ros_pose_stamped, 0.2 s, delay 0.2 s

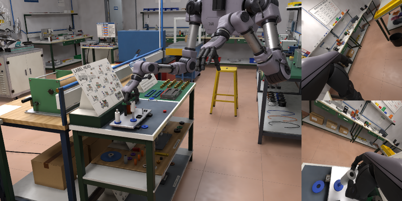R 513 -255 930, -3 7 -100, 100 5 -2, 12, tips 16 28 108, 23 65 109, 5 45 63, -12 43 56, -28 41 50. L 438 231 1196, 13 16 -98, -99 11 -12, 96, tips 15 12 123, 26 -105 124, 5 -106 125, -16 -106 122, -40 -102 103. Base. Camera 1345 1000 1424, -58 -76 -30, -79 62 -2
right_pose: {position: {x: 0.5132, y: -0.2554, z: 0.9304}, orientation: {x: -0.690, y: -0.723, z: -0.017, w: 0.036}}
right_gripper: {position: 0.0118}
right_thumb: {thumb_x: 0.0157, thumb_y: 0.0279, thumb_z: 0.1082}
right_index: {index_x: 0.0225, index_y: 0.0647, index_z: 0.1092}
right_middle: {middle_x: 0.0050, middle_y: 0.0448, middle_z: 0.0625}
right_ring: {ring_x: -0.0118, ring_y: 0.0432, ring_z: 0.0560}
right_little: {little_x: -0.0278, little_y: 0.0405, little_z: 0.0503}
left_pose: {position: {x: 0.4381, y: 0.2305, z: 1.1955}, orientation: {x: -0.668, y: 0.737, z: 0.015, w: 0.104}}
left_gripper: {position: 0.0960}
left_thumb: {thumb_x: 0.0150, thumb_y: 0.0120, thumb_z: 0.1231}
left_index: {index_x: 0.0259, index_y: -0.1054, index_z: 0.1244}
left_middle: {middle_x: 0.0050, middle_y: -0.1062, middle_z: 0.1253}
left_ring: {ring_x: -0.0161, ring_y: -0.1063, ring_z: 0.1217}
left_little: {little_x: -0.0397, little_y: -0.1020, little_z: 0.1032}
base: {forward: 0.0000, left: 0.0000, turn_left: 0.000}

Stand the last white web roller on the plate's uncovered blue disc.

right_pose: {position: {x: 0.5125, y: -0.2556, z: 0.8873}, orientation: {x: -0.690, y: -0.722, z: -0.017, w: 0.035}}
right_gripper: {position: 0.0000}
right_thumb: {thumb_x: 0.0176, thumb_y: 0.0361, thumb_z: 0.1052}
right_index: {index_x: 0.0215, index_y: 0.0568, index_z: 0.1059}
right_middle: {middle_x: 0.0050, middle_y: 0.0448, middle_z: 0.0624}
right_ring: {ring_x: -0.0117, ring_y: 0.0433, ring_z: 0.0560}
right_little: {little_x: -0.0276, little_y: 0.0406, little_z: 0.0502}
left_pose: {position: {x: 0.4381, y: 0.2305, z: 1.1956}, orientation: {x: -0.668, y: 0.737, z: 0.015, w: 0.104}}
base: {forward: 0.0003, left: -0.0001, turn_left: 0.000}
